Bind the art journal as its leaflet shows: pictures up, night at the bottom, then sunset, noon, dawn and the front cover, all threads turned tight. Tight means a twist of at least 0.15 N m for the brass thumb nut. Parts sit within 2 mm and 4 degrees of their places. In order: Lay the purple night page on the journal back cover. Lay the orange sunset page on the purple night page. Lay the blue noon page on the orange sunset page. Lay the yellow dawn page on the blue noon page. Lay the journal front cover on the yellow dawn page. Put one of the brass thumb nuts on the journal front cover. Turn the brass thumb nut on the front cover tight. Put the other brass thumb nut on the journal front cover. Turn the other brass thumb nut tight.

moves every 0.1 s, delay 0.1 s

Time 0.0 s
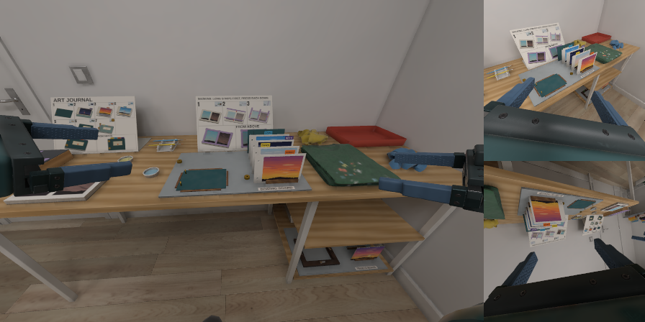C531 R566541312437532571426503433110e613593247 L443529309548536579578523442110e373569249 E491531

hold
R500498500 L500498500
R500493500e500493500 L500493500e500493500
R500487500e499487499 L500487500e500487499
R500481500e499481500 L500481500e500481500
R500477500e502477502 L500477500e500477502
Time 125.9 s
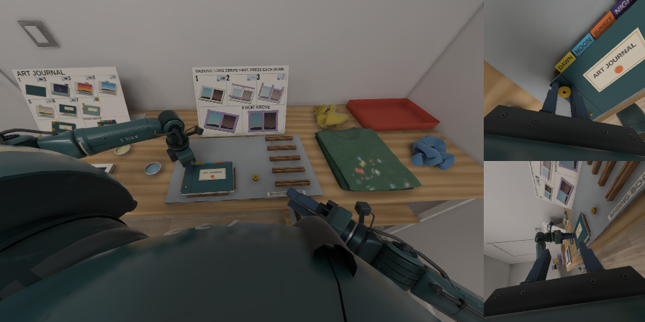C550 R529593299430518570526597501055e621573211 L446625346500600500543500410022e387559300 E522550

L500500499499552499500
L500500499499551499500
L500500499499551499500
L500500499499552500500
L500500499499552500500
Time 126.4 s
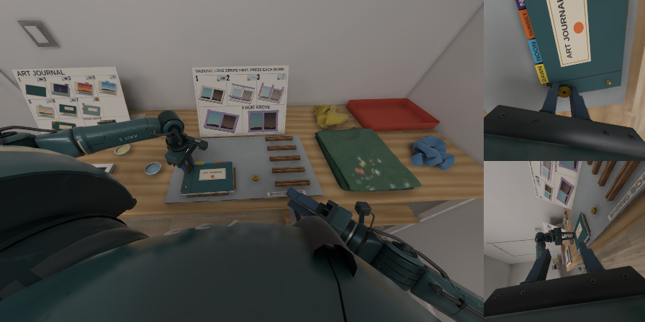C550 R529593299430518570526597501055e621573211 L446625346500600501449501414022e387557301 E522550

L500500499499551500500
L500500499499545500500
L500500499499540500500
L500500499499537500500
L500500500499535500500
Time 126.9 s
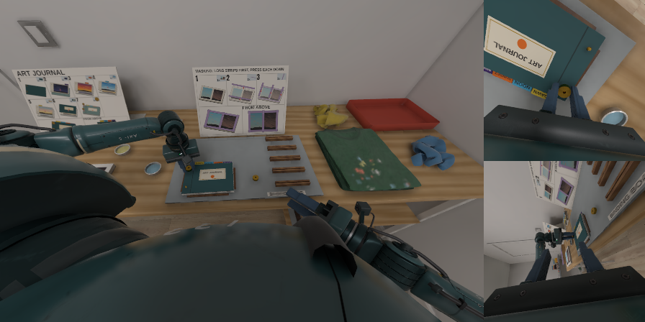C550 R529593299430518570526597501055e621573211 L446625346500600500401500486022e387556301 E522550

L500500500500500500500
hold
hold
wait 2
L500500500500501500500
L500500500500512500500
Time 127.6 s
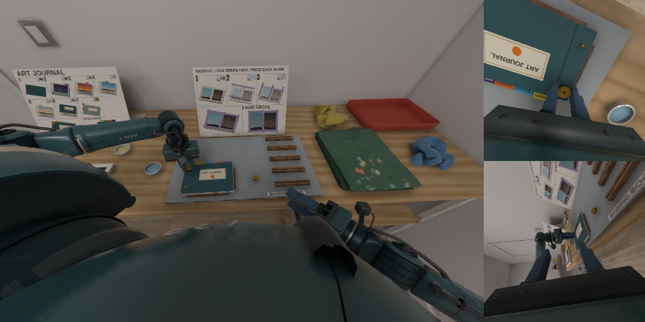C550 R529593299430518570526597501055e621573211 L446625346500600500402500480022e387556301 E522550

L500500500500524500500
L500500500500528500500
L500500500500527500500
L500500500500517500500
hold
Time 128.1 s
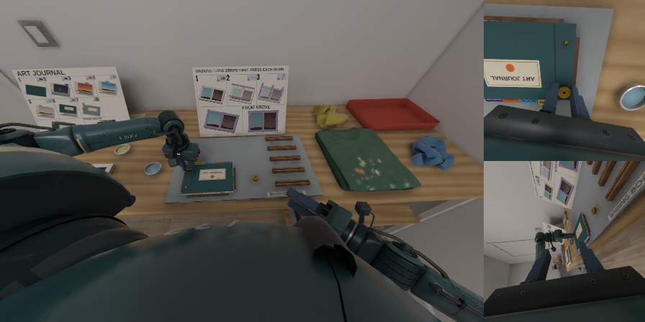C550 R529593299430518570526597501055e621573211 L446625346500600500402500521022e387556301 E522550

L500500500500502500500
hold
hold
L500500500500501500510
L500500500500501500509
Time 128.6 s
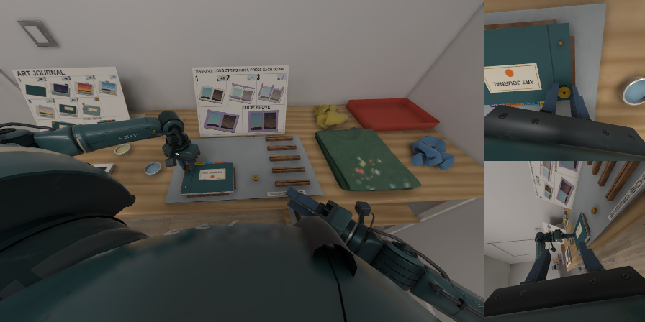C550 R529593299430518570526597501055e621573211 L446625346500600500403500523027e387556301 E522550

hold
hold
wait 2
L500490500500485500507
L502481500500469500500
L507478500500458500500
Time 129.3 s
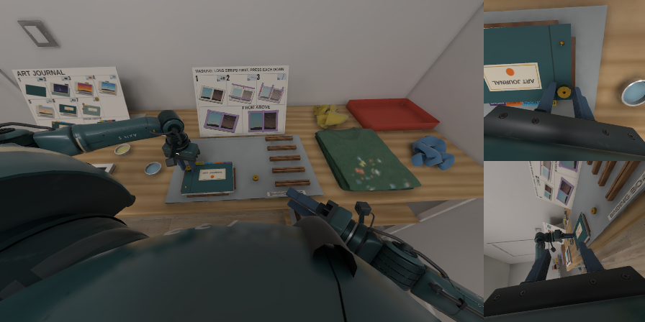C550 R529593299430518570526597501055e621573211 L446621346500600500400500501038e387555301 E522550

L515480499500450500500
L527488497500446501500
L537497496500445501500
L542501495501445500500
L543502495501446500500
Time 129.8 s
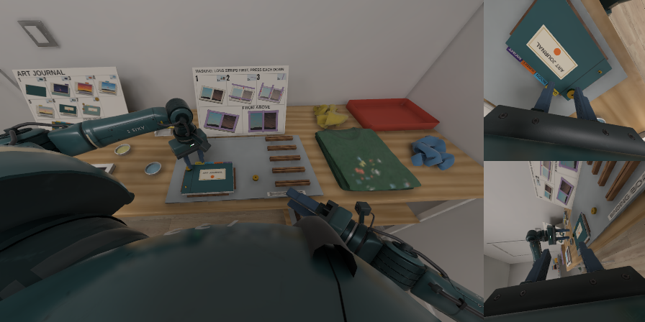C550 R529593299431518570526597501055e621573211 L459616344500600500437500422038e396563308 E522550

L544502495500446500500
L544502495500445500500
L543502495500445500500
L543502495500445500500
L543501494501445501500e538509513
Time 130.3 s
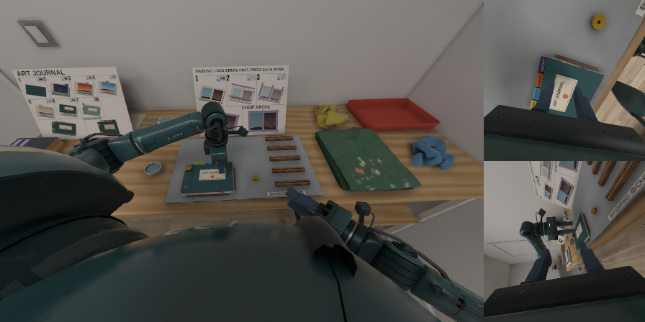C550 R529593299431518570526597501055e621573211 L483617342500600500535500406038e417577315 E522550

L543501494501446501500e536500515
L543501496501446500500e536497514
L541502495500448500500e535497511
L533501496500458500500e528497508
L523501497500470500500e521501503
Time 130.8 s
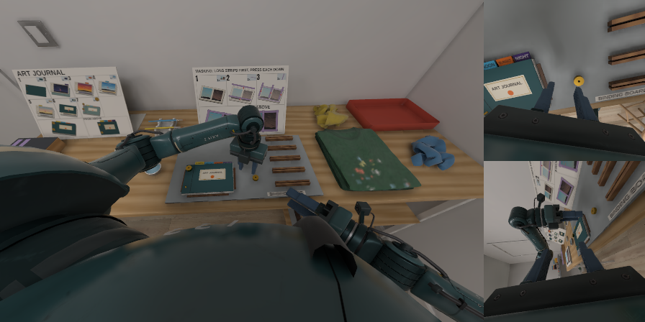C550 R529594299431518570526597501055e621573211 L506618339499600500598501478038e436576322 E522550

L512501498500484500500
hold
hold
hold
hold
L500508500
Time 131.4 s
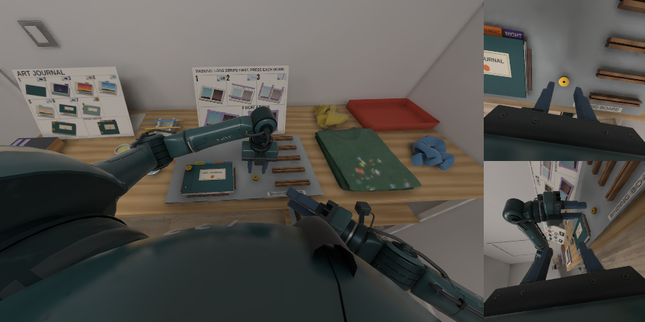C550 R529593299430518570526597501055e621573211 L511618338499600500600501499038e439576322 E522550

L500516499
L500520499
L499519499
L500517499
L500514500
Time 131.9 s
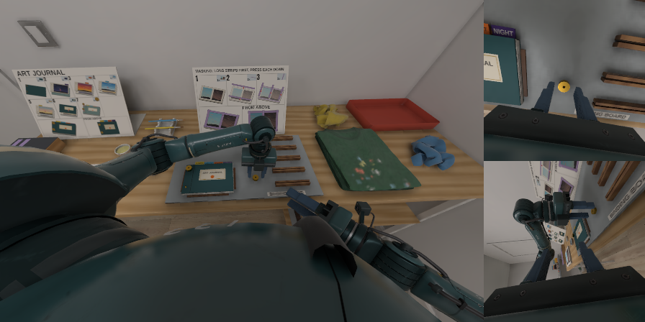C550 R529593299430518570526597501055e621573211 L511627338499600500600501499038e439579320 E522550

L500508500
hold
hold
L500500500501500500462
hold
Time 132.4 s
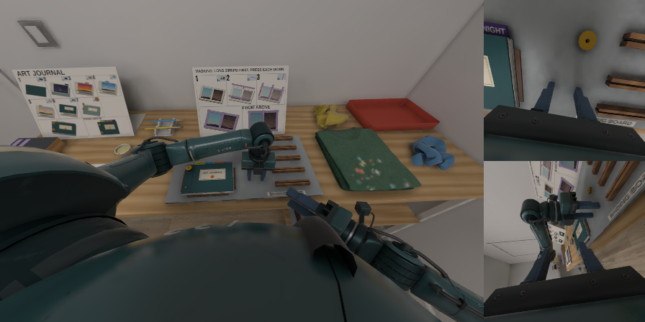C550 R529593299430518570526597501055e621573211 L511629338499600500600501498038e439580319 E522550

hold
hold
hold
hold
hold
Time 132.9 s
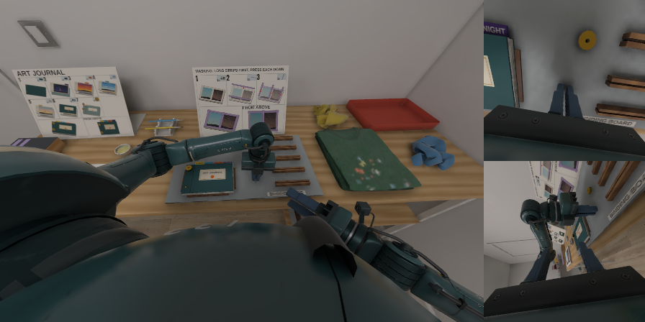C550 R529593299430518570526597501055e621573211 L511629338499600501600501498000e439580319 E522550

hold
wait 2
L500486500500500499538
L500474502500502499500
L502475509499511500500
L503483516499520501500
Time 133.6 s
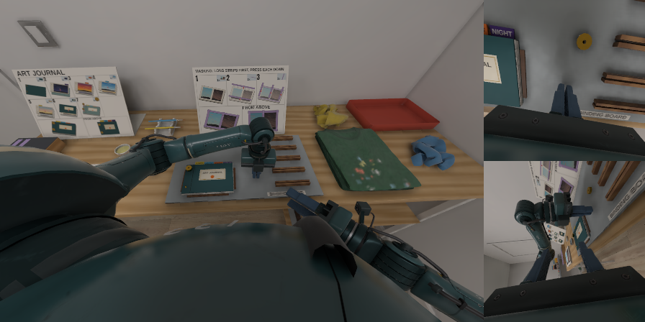C550 R529593299430518570526597501055e621573211 L511622339500600501600500495012e439577322 E522550

L504490519500524500500
L504496519500526500500
L504499520500526500500
L504499520500526500500
L504498520500525500500
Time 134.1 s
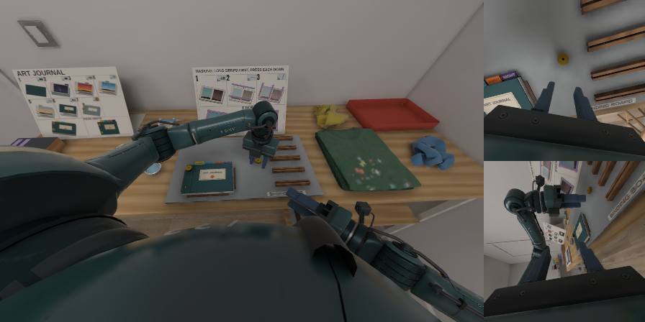C550 R529593299430518570526597501055e621573211 L513618350500600500587500450038e443570326 E522550

L503498518500524500500
L503499514500519499500
L502500511500514500500
L501500506500507500500
hold
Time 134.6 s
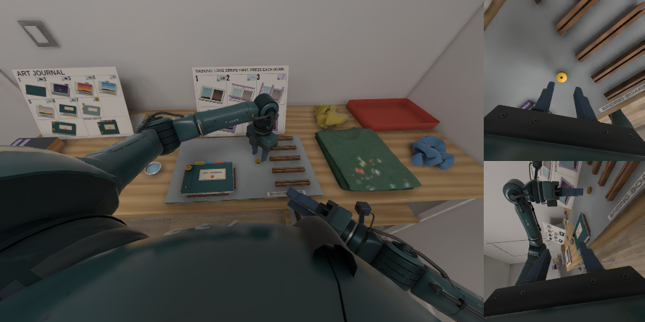C550 R529593299430518570526597501055e621573211 L514618358499600500564500423038e446566327 E522550

hold
hold
L500500500
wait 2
L499508503
L499516506
L499519505500501500500
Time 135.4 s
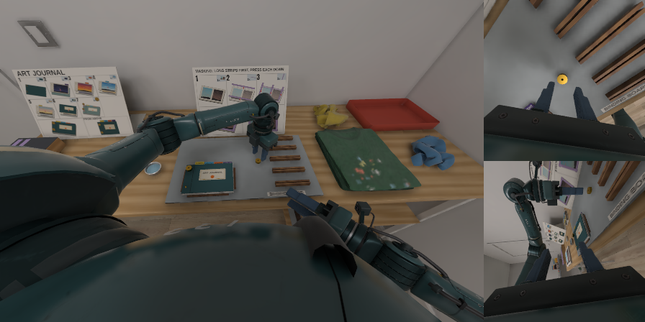C550 R529593299430518570526597501055e621573211 L514621359500600500564500423038e447568327 E522550

L500518503
L500516501
L500514500
L499508500
hold
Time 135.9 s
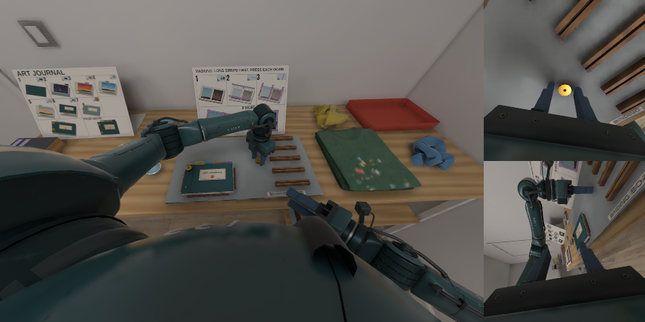C550 R529593299430518570526597501055e621573211 L514629360500600500563500422038e447570326 E522550

L500500500
L500500500500500500462
hold
hold
hold
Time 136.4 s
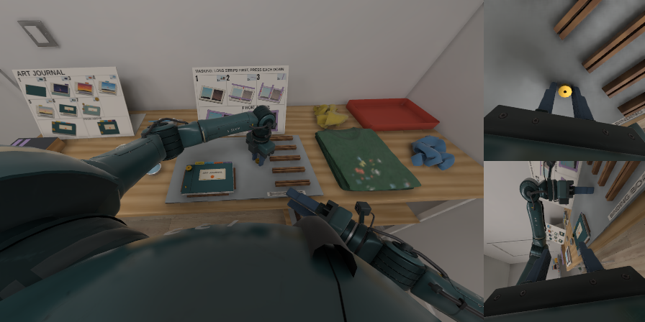C550 R529593299430518570526597501055e621573211 L514629360500600500563500422023e447570326 E522550

hold
hold
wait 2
L500487500
L499474500500499500500
L490468495500496500500
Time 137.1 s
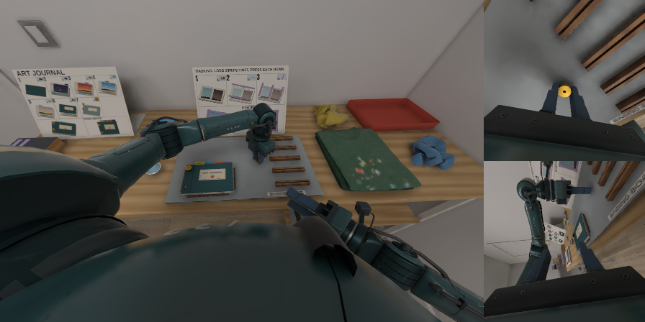C550 R529593299430518570526597501055e621573211 L514623360500600500563500423022e446568327 E522550

L478471488500492500500
L467482483500487500500
L460495478499485500500
L456501476499484500500
L456502476500484501500
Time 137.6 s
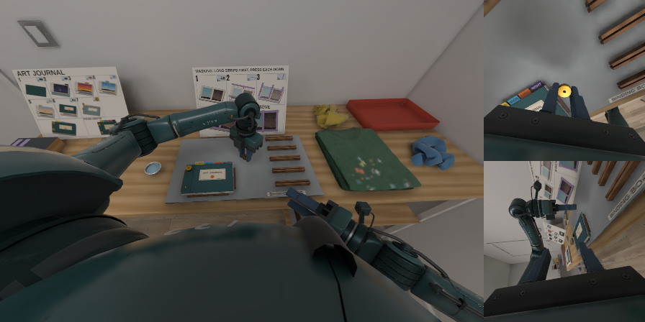C550 R529593299430518570526597501055e621573211 L493615348500600501581500442022e425567324 E522550

L456503476500483501500
L456503476499483500500
L456502476499484500500
L457502476499484500500
L457502477500484500500
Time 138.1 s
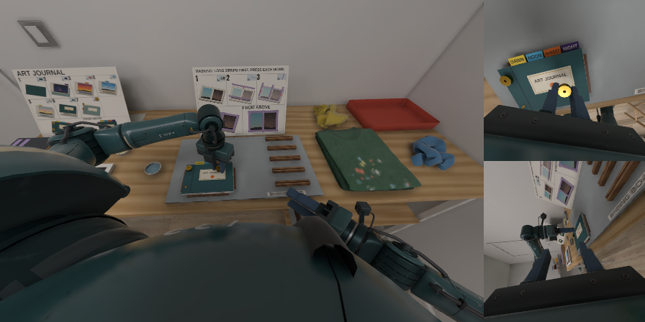C550 R529593299430518570526597501055e621573211 L469617335500600501595500470022e401564312 E522550

L457503477500484501500
L458502477499484500500
L460502479499485500500
L468501483500488500500
L478500488500492500500
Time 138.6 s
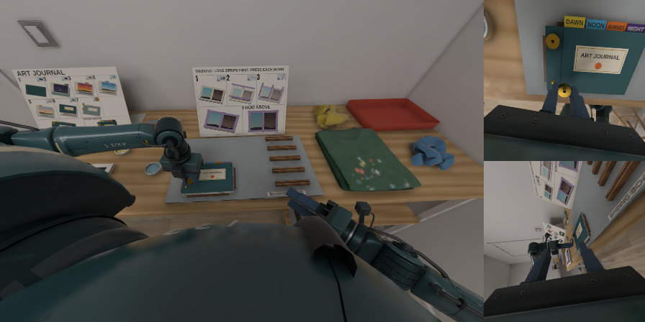C550 R529593299430518570526597501055e621573211 L449618324500600501600500496022e382549297 E522550

L488500493
L496501498499499501500
hold
L501500501500500500500
hold
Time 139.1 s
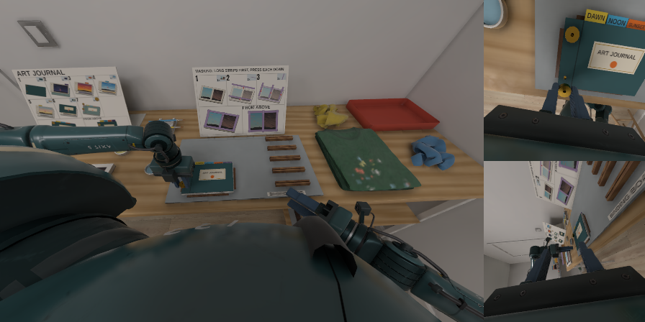C550 R529593299430518570526597501055e621573211 L447618323500600500600500498022e380546294 E522550

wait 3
L499502502
L499504504
L499505504
L499504504
L500504504
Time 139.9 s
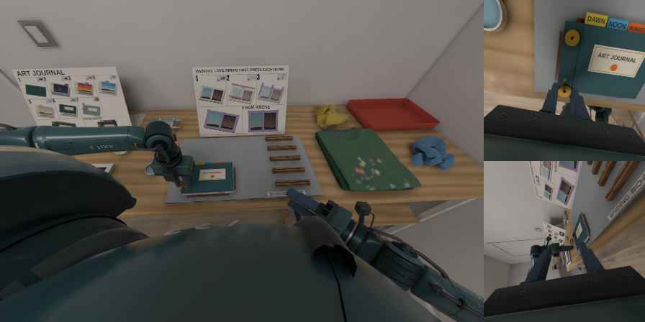C550 R529593299430518570526597501055e621573211 L447620324500600500600500498022e381547295 E522550

L500504504
L500504504
L500504503
L500504501
L500503499
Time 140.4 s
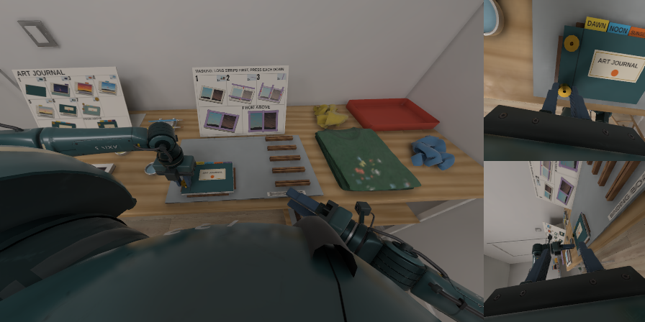C550 R529593299430518570526597501055e621573211 L447622326500600500600500498022e381549296 E522550

L500503498
L500503498
L500503499
L500503501
L500503501
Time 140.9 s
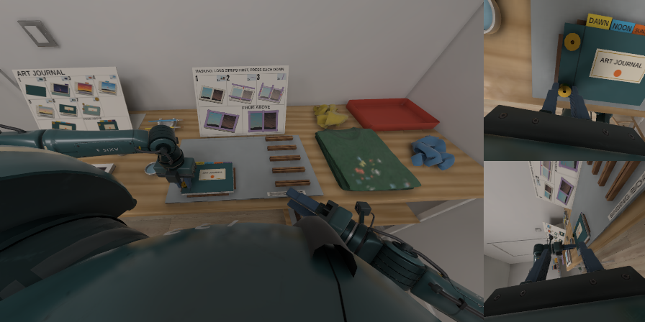C550 R529593299430518570526597501055e621573211 L447624326500600500600500498022e381549296 E522550

L500503501
hold
hold
L500500500
L500501500
hold
L500502500
hold
L500500500
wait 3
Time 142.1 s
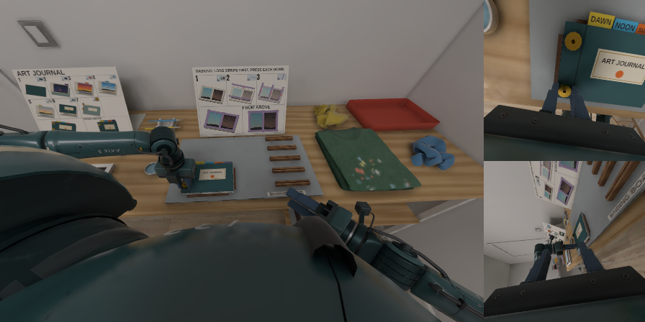C550 R529593299430518570526597501055e621573211 L447624326500600500600500498022e381550296 E522550

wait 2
L500500500500511500500
L500500500500524500500
L500500500500538500500
L500500500500549500500
L500500500500553500500
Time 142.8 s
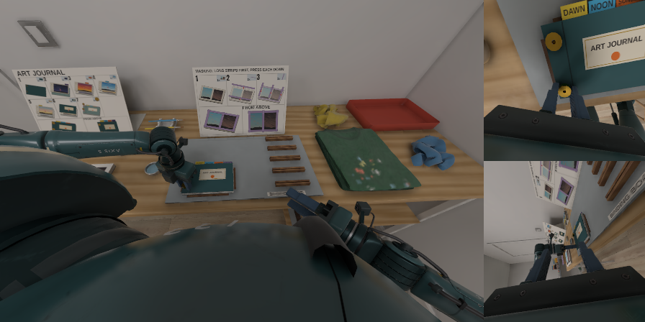C550 R529593299430518570526597501055e621573211 L447625326500600500585501447022e382549296 E522550

L501500500500554500500
L501500500499554500500
L501500500499554500500
L500500500499554499500
L500500500499554499500
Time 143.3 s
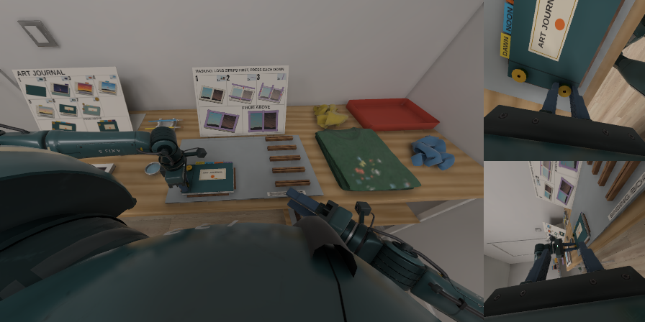C550 R529593299430518570526597501055e621573211 L447625326499600501498501400022e382549296 E522550

L500500500499554500500
L500500500499554500500
L500500499499553500500
L500500499498553500500
L500500499498554500500
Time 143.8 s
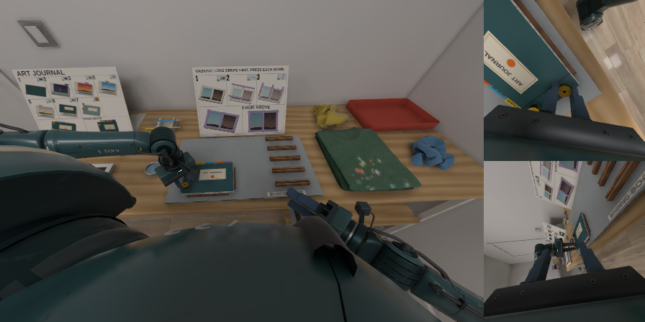C550 R529593299430518570526597501055e621573211 L447625326500600500409500458022e382549296 E522550

L500500500499554500500
L500500500499554500500
L499500500499554500500
L499500500499554500500
L499500500500552500500
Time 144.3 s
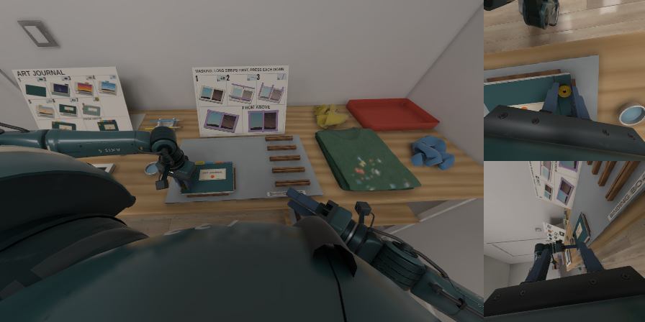C550 R529593299430518570526597501055e621573211 L447625326500600500417500556022e382549296 E522550

L500500500500543500500
L500500500500529500510
L500500500500505500509
L500500500500482500500
L500500500500462500500
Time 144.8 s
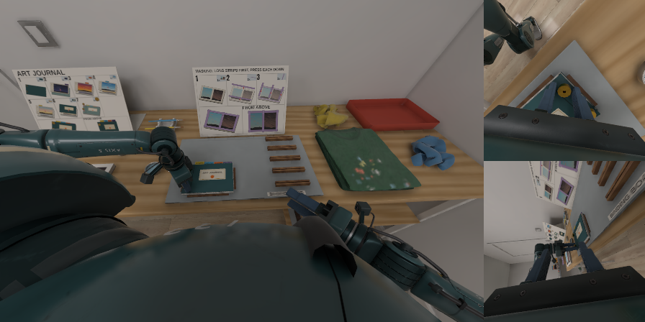C550 R529593299430518570526597501055e621573211 L447625326500600500425500567031e382549296 E522550

L500500500500450500500e500497501
L500500500501446500500
L500500500501445500500
L500500500500445500500
L500500500500445500500
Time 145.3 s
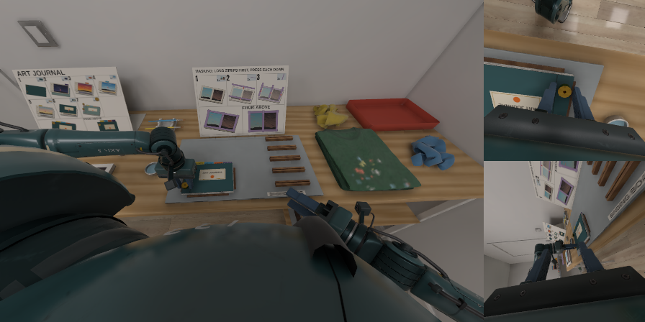C550 R529594299430518570526597501055e621573211 L447625326500600500402500480031e382548296 E522550

L500500500500445500500
L500500500500446500500
L500500500500446500500
L500500500501445501500
L500500500500445501500
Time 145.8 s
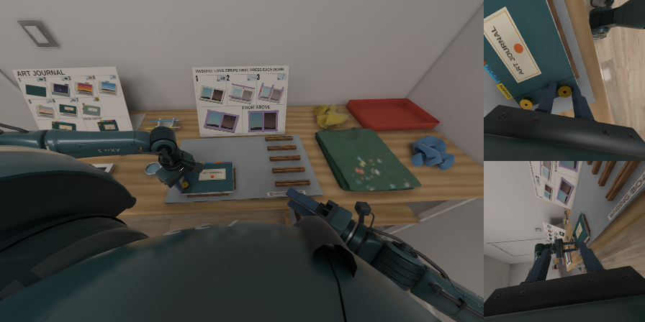C550 R529594299430518570526597501055e621573211 L447625326500600500468500405031e382549296 E522550

L500500500500445500500
L500500500501445500500
L500500500501445500500
L500500500500445500500
L500500500500445500500
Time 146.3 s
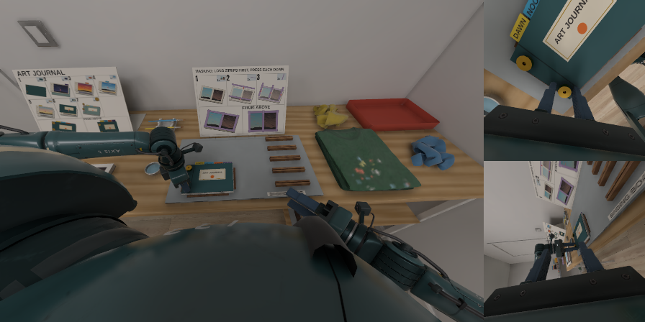C550 R529593299430518570526597501055e621573211 L447625326500600500566500425031e381550295 E522550

L500500500500445501500
L500500499500446501500e501499502
L500500500500446500500
L500500500501445500500
L500500500500445500500
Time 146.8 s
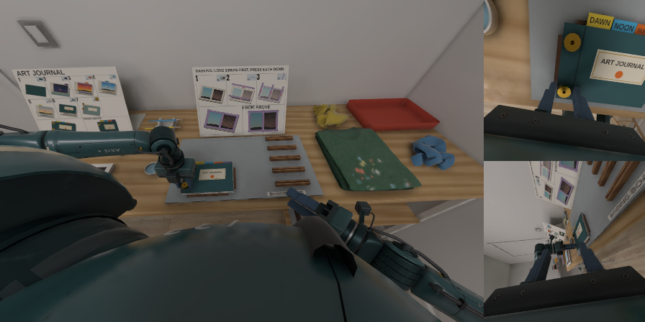C550 R529593299430518570526597501055e621573211 L447625326500600500596500529031e381550295 E522550

L501500500500445500500
L500500500500445501500
L500500500500445501500
L500500500501445500500
L500500500501447500469
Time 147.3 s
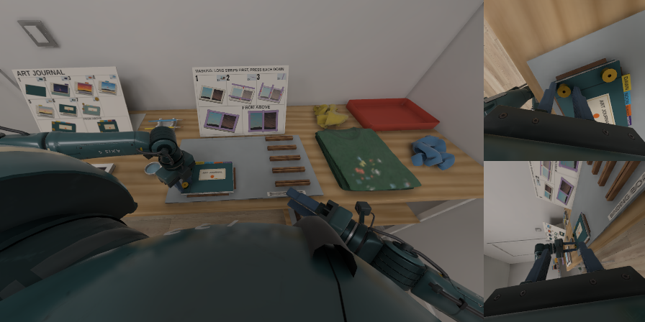C550 R529593299430518570526597501055e621573211 L447625326500600501523499597031e381551295 E522550

L500500500500457500500
L500500500499469500500
L500500500500483500500
hold
hold
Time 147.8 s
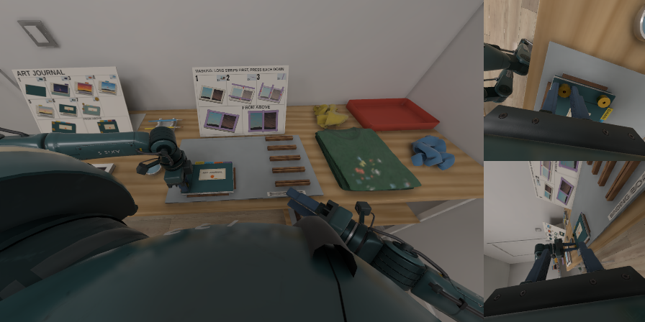C550 R529593299430518570526597501055e621573211 L447624326500600501484499599022e381551295 E522550

hold
hold
L500500500500512500500
L500500500500525500500
L500500500500539500500
L500500500499549500500
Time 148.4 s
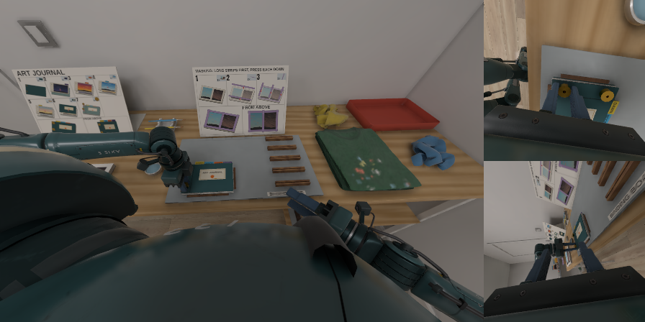C550 R529593299430518570526597501055e621573211 L447624326500600501519499598022e381551295 E522550

L500500500499554500500
L500501500500555500500
L500501500500555500500
L500501500499555500500
L500501500499555500500
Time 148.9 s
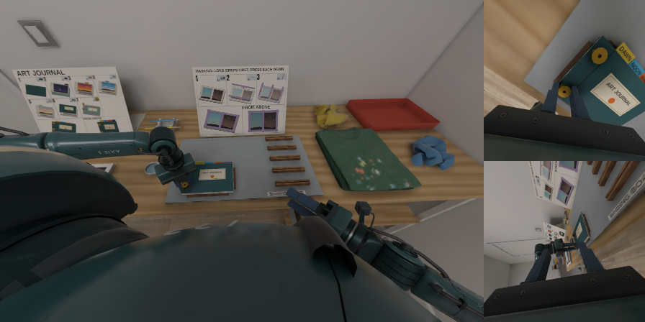C550 R529593299430518570526597501055e621573211 L447624326500600500594500533022e381550295 E522550

L500501500500555500500e501497502
L500501500500555500500
L500501500500555500500
L500501500499555500500
L500501500499555500500
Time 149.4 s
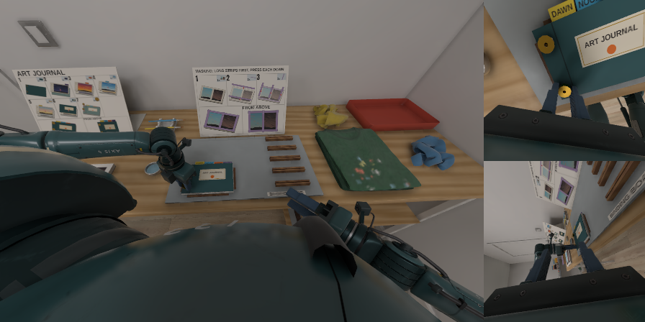C550 R529593299430518570526597501055e621573211 L447625326499600500569501428022e382550296 E522550

L501501500499555499500
L501501500499555499500
L501501500499555499500
L501501500499555499500
L501501500499555500500
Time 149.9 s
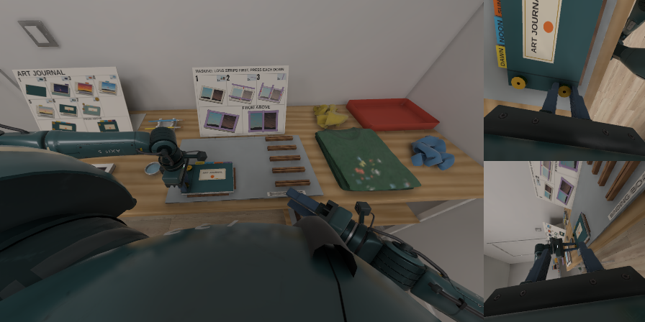C550 R529593299430518570526597501055e621573211 L447625326500600501482501402022e382549296 E522550

L501501500499555500500
L501501500499555500500
L500501500499555500500
L500501500499555500500
L500501500499554500500
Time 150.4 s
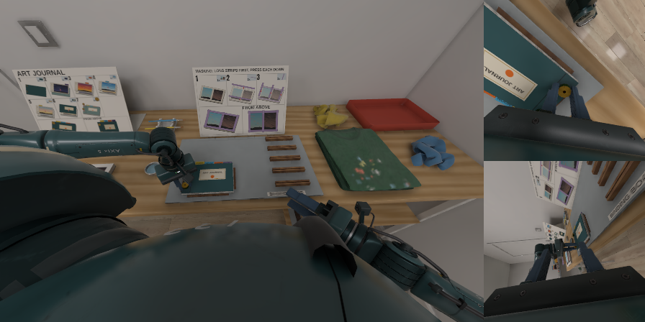C550 R529593299430518570526597501055e621573211 L447625326500600501406500467022e381549296 E522550

L500501500499554500500
L500501500499555500500
L500501500499555500500
L500501500499553500500
L500501500500544500500
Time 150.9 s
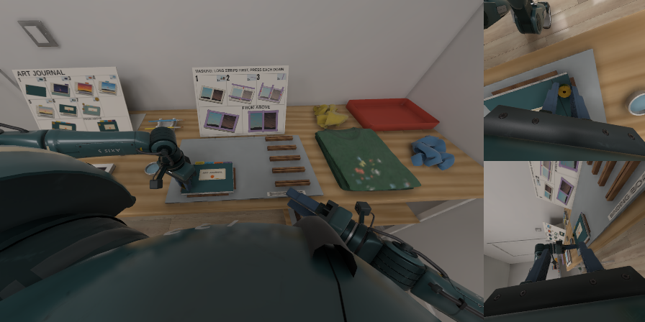C550 R529593299430518570526597501055e621573211 L447625326500600501423499564022e382549296 E522550

L500501500500529500510
L500501500500505500509
L500500500500482500500e501497502
L500499500500462500500
L500499500500450500500
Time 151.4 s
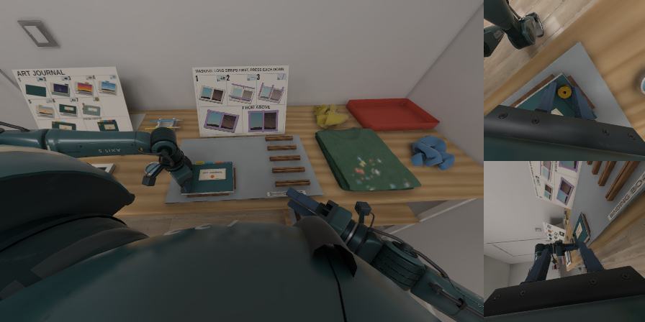C550 R529593299430518570526597501055e621573211 L447625326500600501419499559031e382548297 E522550

L500501499500446500500
L500500501501445500500
L500500501501445500500
L500500500500445500500
L500500500500446500500
